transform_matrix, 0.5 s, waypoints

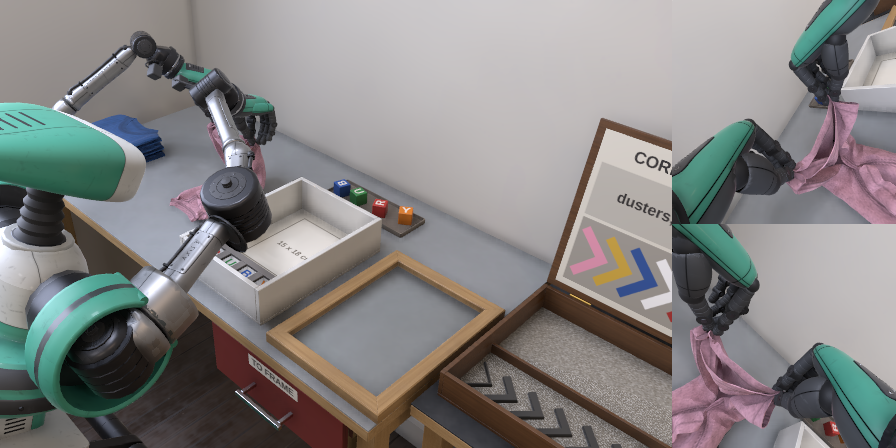R 672 182 163, 20 7 -98, 94 25 21, 0, tips 13 41 125, 22 51 126, 2 49 126, -13 47 121, -28 49 109. L 671 316 166, 16 -10 -98, -82 54 -19, 0, tips 14 -43 124, 21 -52 126, 5 -51 125, -12 -47 122, -27 -49 110. Base. Camera -164 -936 873, 58 59 -56, 72 -69 2
right matrix: -0.263 0.945 0.195 0.672 0.965 0.254 0.070 0.182 0.017 0.207 -0.978 0.163; gripper: 0.000; thumb: 0.013 0.041 0.125; index: 0.022 0.051 0.126; middle: 0.002 0.049 0.126; ring: -0.013 0.047 0.121; little: -0.028 0.049 0.109
left matrix: -0.547 -0.822 0.159 0.671 -0.837 0.538 -0.096 0.316 -0.007 -0.186 -0.983 0.166; gripper: 0.000; thumb: 0.014 -0.043 0.124; index: 0.021 -0.052 0.126; middle: 0.005 -0.051 0.125; ring: -0.012 -0.047 0.122; little: -0.027 -0.049 0.110
base: 0.000 0.000 0.000

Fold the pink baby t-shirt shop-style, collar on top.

right matrix: -0.193 0.978 0.074 0.626 0.981 0.192 0.020 0.180 0.005 0.076 -0.997 0.153; thumb: 0.020 0.082 0.101; index: 0.018 0.027 0.114; middle: 0.006 0.037 0.120
left matrix: -0.616 -0.786 0.057 0.626 -0.788 0.614 -0.039 0.313 -0.004 -0.069 -0.998 0.154; thumb: 0.020 -0.081 0.102; index: 0.018 -0.027 0.114; middle: 0.005 -0.042 0.120; ring: -0.012 -0.048 0.122
